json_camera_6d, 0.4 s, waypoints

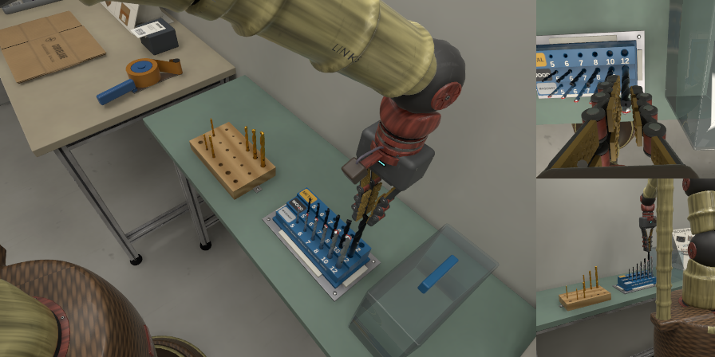R 179 60 602, 0 64 77, 60 62 -51, 11. Camera 1576, -1 -64 -77
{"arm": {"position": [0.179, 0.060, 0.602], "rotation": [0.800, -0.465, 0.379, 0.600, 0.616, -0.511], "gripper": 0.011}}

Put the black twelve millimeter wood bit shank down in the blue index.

{"arm": {"position": [0.177, 0.078, 0.623], "rotation": [0.796, -0.467, 0.385, 0.605, 0.610, -0.511], "gripper": 0.000}}
